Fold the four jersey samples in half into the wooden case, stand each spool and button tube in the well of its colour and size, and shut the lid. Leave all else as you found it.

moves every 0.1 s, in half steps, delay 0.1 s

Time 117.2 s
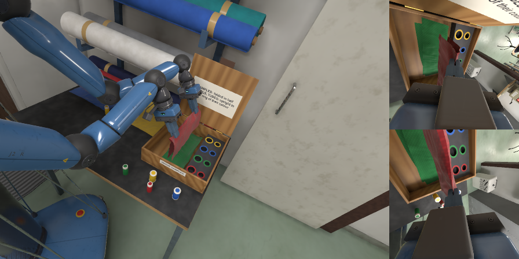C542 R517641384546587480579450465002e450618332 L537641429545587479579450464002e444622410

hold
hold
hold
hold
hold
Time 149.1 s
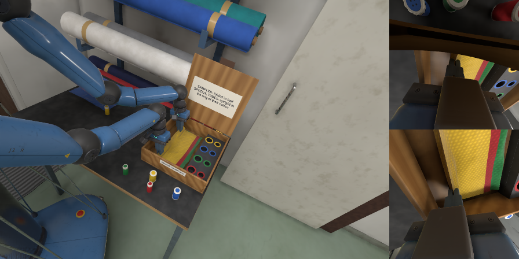C542 R504685396517598492589481458002e451614334 L525685441518598492589480458002e443623410

R494500503502500504500 L494500503502500504500
R492500503505500507500 L490500503505500507500
R490502503503500510510 L490500503505500509510
R490502503503500508505 L492502503503500510505
R492500503503500506506 L492502503503500508506
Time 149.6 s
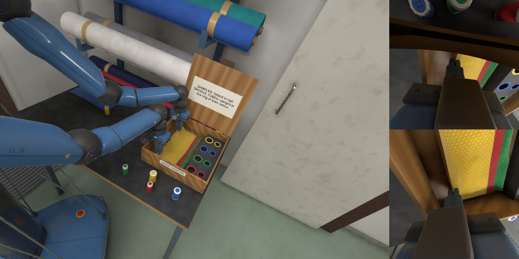C542 R502686397512599494589486457002e452614334 L524686442513599495589486457002e445622410

R494500503503500506500 L494500503
L496498502500500502507
R498500500500500500506
R498498500500500500509 L500498500502500500504
L500498500
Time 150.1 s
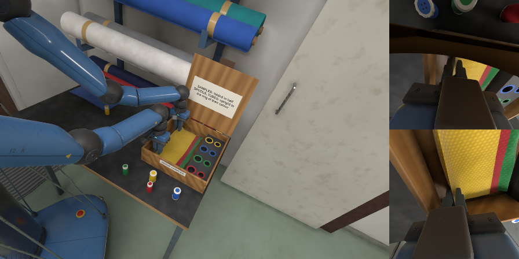C542 R501686397509600496590490457011e452614334 L523686442509600496590490457011e446621411

R500494500502500502503 L498494500500500502503
R498486500 L498486498
R498476498500500498504 L500476498500500498504
R499464494497500494500 L499464496497500494500
R501454492495500491506 L499454492495500491506
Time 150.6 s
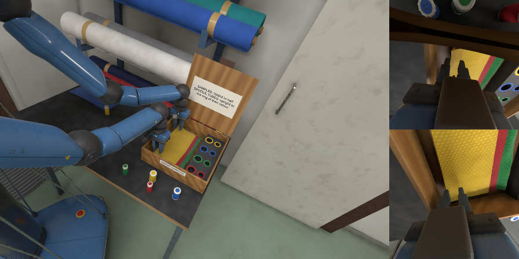C542 R501683397509600496590490457022e452615333 L523683442509600496590491457022e445621410

R502444488492500487500 L500446486494500487500
R504440481492498483508 L502440482492498483508
R506442471492496481500 L501440476490496481500
R510446465490494481507 L498444470492494481507
R509454461492492483500 L496454466492492483500
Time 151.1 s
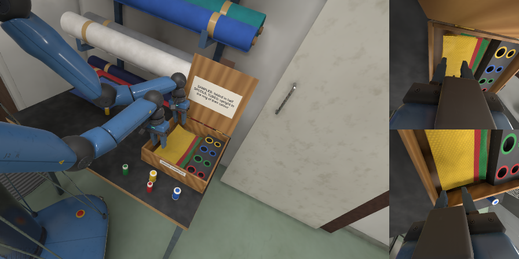C542 R502668393522597491588476460036e447619330 L523668438523597490588475460036e439626409

R507464463494490485503 L494466469494490485503
R507478473495492489500 L495478476497492490500
R504486483495496493500 L498486484497496494500
R503494492 L499494494
hold
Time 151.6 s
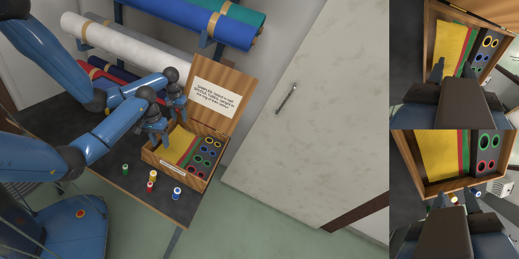C542 R504659384535593487587463468046e444624325 L522659431535593488587463467046e433630405

hold
hold
hold
hold
B500500502
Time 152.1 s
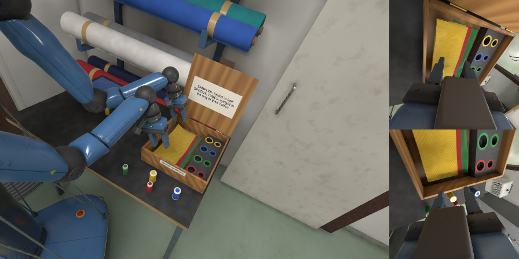C542 R504659384535593487587462468046e444624325 L521659431535593487587463467046e433630405

B501500508
B502500516
B503500525
B504501534
B505501541
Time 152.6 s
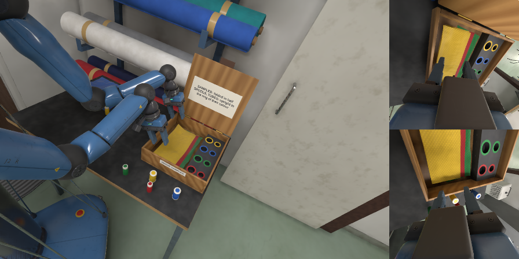C542 R502659389536593488588462472046e444624328 L517659437535593489588463472046e430630407

B505500548
B506500555
B507501561
B507501566
B507501571
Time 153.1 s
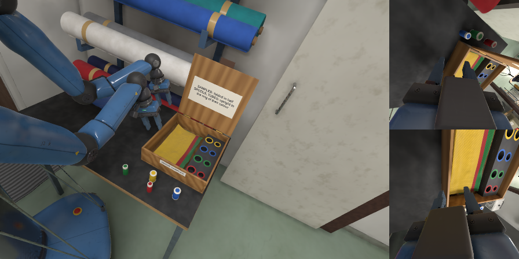C542 R491659412538593495592462490046e447624341 L497659462537593496592463489046e417630415

B508501575
R498498500 B509501577
B509501579
B509501580
B508501580
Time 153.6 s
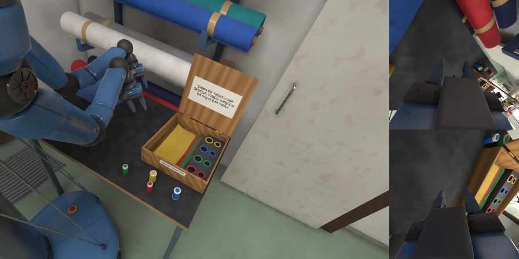C542 R467659441537593506591462517046e445624359 L458659490537593507591463516046e395630422

B508501579
B508501577
B508501574
B508501571
B508501566
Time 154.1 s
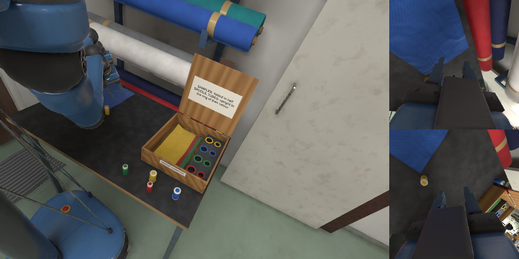C542 R435659461534593517582462543046e438624377 L411659506533593518582463543046e372630422

B507501561
B506500555
B505500548
B504500540
B503501532
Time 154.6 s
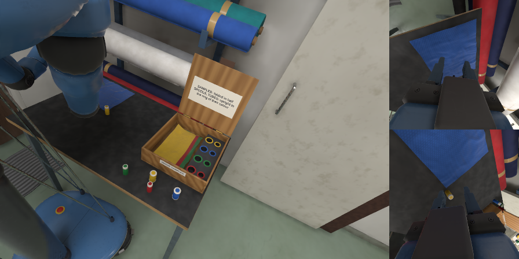C542 R407659470529593524570462561046e429624389 L374659508528593524570463561046e355630418

B503500525
B502500516
B501500508
L502498500
hold
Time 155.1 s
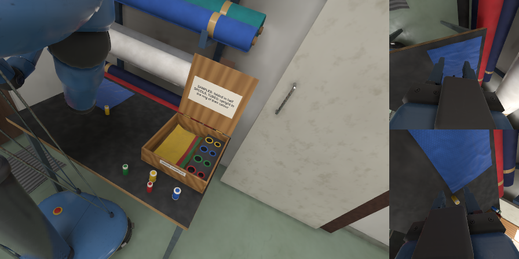C542 R396659472527593527565462566046e426624393 L361659507526593527565463566046e348630415

hold
hold
hold
R500502500 L500502500
R500512500e500514500 L500512500e500514500
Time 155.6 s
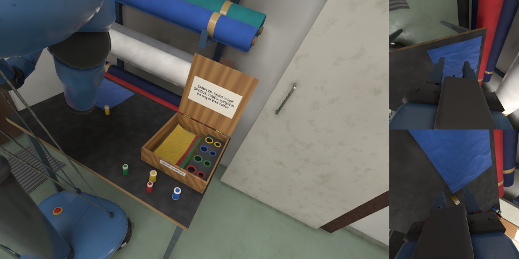C542 R397659472527593527565462566046e426624393 L361659507526593527565463566046e348630415

R500528500e500530500 L500528500e500530500
R500540500e500540500 L500540500e500540500
R500542500e500542500 L500542500e500542500
R500536500e500540500 L500536500e500540500
R500520500e500524500 L500520500e500524500
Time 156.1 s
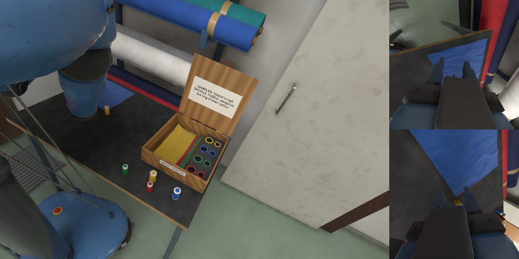C542 R397669472527593527565462566046e426632393 L361668507526593527565463566046e348638415

hold
hold
hold
hold
hold
R507502505498498502500 L504502501498498502500
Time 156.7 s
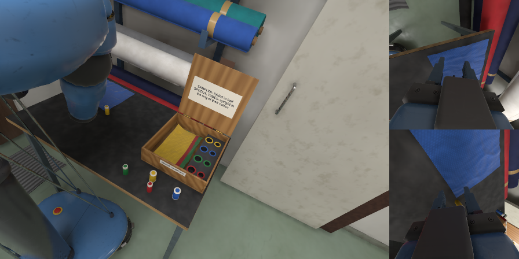C542 R397670472527593527565462566046e426635393 L361670507526593527565463566046e348641415

R516504512497496504500 L511504505496496502500
R529506523493492507500 L520506512495492505500
R538510531491488507500 L526510517491488509500
R550514542489484509500 L533514522487484510500
R557516549485482512500 L537516523485482510500
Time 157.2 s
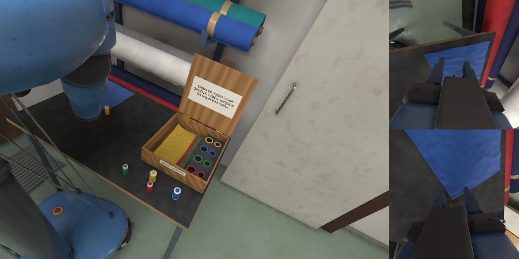C542 R402671477521595524562468572046e429634396 L365671509520595524562469572046e351639419

R559516551485480512500 L539516525485482512500
R559514551485480510500 L539516525485480512500
R552518546485482510500 L535518520485482510500
R543522541485486510500 L530522514485484508500
R532530530487488508500 L521530509487488506500
